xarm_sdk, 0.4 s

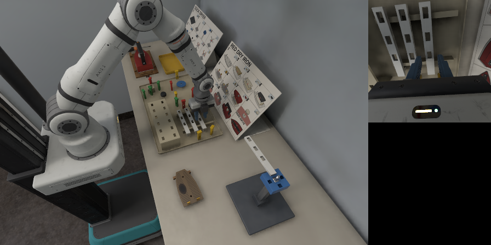R 551 61 64, -1 0 -100, 100 1 -1, 34. Base. Camera 305 -519 811, 16 60 -78, 95 -31 -4
arm.set_servo_cartesian([551.0, 60.7, 64.1, -179.5, 0.1, 90.7])
arm.set_gripper_position(264)
base.move(0.0, 0.0, 0.0)

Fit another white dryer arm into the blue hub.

arm.set_servo_cartesian([551.4, 60.8, 37.2, -179.6, 0.1, 90.8])
base.move(-0.1, 0.0, 0.0)
